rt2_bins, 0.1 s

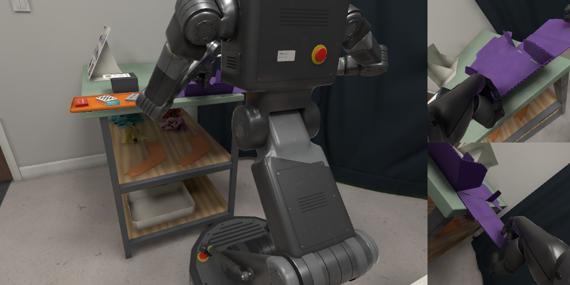R 478 -250 815, 47 1 -88, 81 38 44, 29, tips 16 17 107, 16 77 107, 6 43 74, -10 40 66, -22 39 59. L 434 52 856, 5 0 -100, -99 10 -5, 0, tips 17 -39 107, 18 -59 108, 6 -43 74, -10 -40 66, -21 -39 60. Base. Camera -611 444 1148, 83 -35 -44, -38 -93 2

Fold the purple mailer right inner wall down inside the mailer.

0 130 136 128 128 128 124 179 128 128 128 128 128 128 128 128 128 128 128 128 128 128 128 128 128 126 128 128 128 255 128 123 124 129 133 125 128 128 128 128 128 127 128 128 128 128 128 128
